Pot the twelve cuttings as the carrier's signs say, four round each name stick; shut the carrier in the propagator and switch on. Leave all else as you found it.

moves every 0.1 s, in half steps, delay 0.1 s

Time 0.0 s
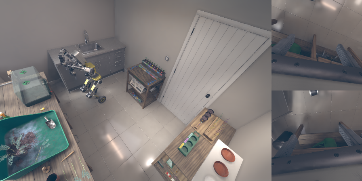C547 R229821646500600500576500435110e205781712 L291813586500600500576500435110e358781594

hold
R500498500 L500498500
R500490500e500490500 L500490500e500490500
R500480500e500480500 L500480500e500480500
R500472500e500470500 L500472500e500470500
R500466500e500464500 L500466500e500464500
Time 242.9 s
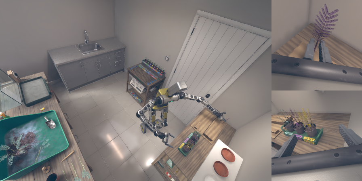C547 R645823364591526468467500406110e545793431 L877849459583542464460500408012e774804518

L500500500
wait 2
L500494500
L500482500
L500464500
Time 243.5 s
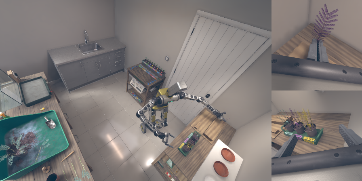C547 R645823364591526468467500406110e545793431 L877849459583542464460500408003e774804518

L500444500
L498428501
L493416498
L481414495500502500500
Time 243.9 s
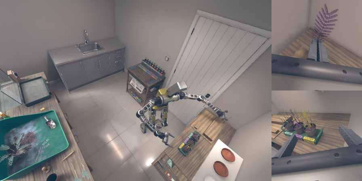C547 R645823364591526468467500406110e545793431 L877837459583542464460500408003e775799522

L461418488500504500500
L438436479500506500500
L417458470500508500500
L402478465500510500500
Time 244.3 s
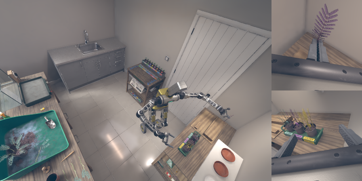C547 R645823364591526468467500406110e545793431 L868821457582542462458500409003e774795531

L395492464500510500500
L395500464500510500500
L395504462500510500500
L395506462501510502500
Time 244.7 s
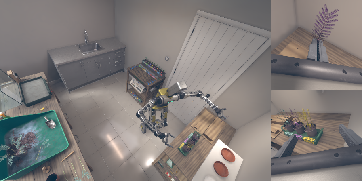C547 R645823364591526468467500406110e545793431 L847817450579542456451500413003e773796539

L393504463501510502500
L393504463501510502500
L393504463500510500500
L395502462500512500500
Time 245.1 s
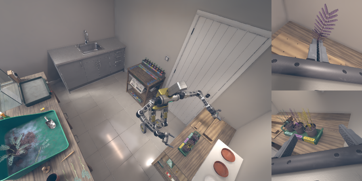C547 R645823364591526468467500406110e545793431 L824818442576542451445501416003e773797541

L395502462501512502500e502492478
L395502462501510502500e505486468
L393500463500510500500e504484462
L394500465500510500500
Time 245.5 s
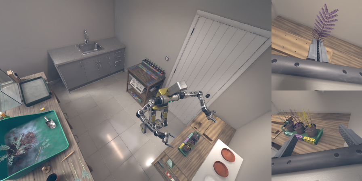C547 R645823364591526468467500406110e545793431 L801818434571543445439500421003e774795536

L395500464501510502500
L395502464501510502500
L393502463500510500500
L394500465500510500500
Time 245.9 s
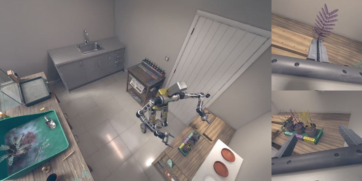C547 R645823364591526468467500406110e545793431 L778818427567543439433500426003e774792524

L394500465500512500500e489480418
L395502462501510502500e481476409
L398500459501508502500
L400500453500508500500
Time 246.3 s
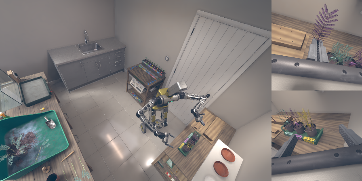C547 R645823364591526468467500406110e545793431 L755818419562543435427500431003e772788506

L402500448500506500500
L407500440
L412500434
L415500431e428490410
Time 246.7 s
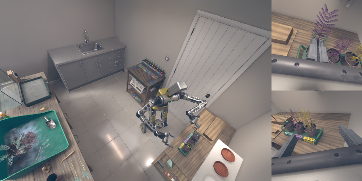C547 R645823364591526468467500406110e545793431 L734818408560543432425500434003e762786484

L416500428
L425498431
L439500438500500500500
L466502442
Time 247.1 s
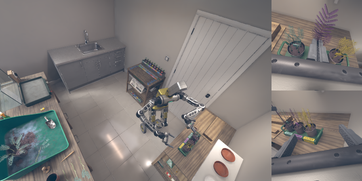C547 R645823364591526468467500406110e545793431 L717818393560543433425500434003e746785466

L501504444
L525514454
L523532472
L514538486
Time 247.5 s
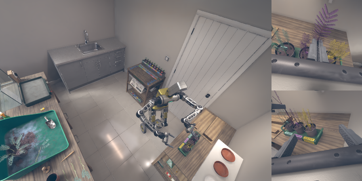C547 R645823364591526468467500406110e545793431 L715819382560543433425500433003e739787461

L505530496
L502518499
L500508500
hold
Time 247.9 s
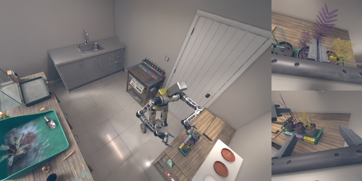C547 R645823364591526468467500406110e545793431 L716826380560543433425500434003e740790461

hold
L500508500
L501518502
L500524500
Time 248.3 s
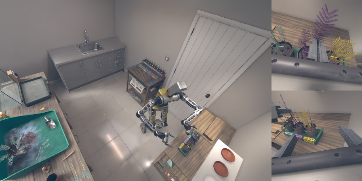C547 R645823364591526468467500406110e545793431 L716827380560543433425500434003e740791461

L500528500
L500532500
L500540500
L500546500
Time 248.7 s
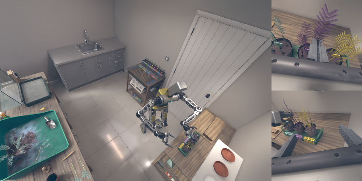C547 R645823364591526468467500406110e545793431 L716833380560543433425500434003e739794460

L500552500
L500550500
L500546500
L498534501
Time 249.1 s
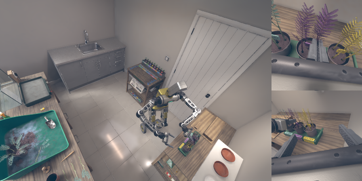C547 R645823364591526468467500406110e545793431 L716844380560543433425500434003e738800460

L498524501
L500510500
hold
hold
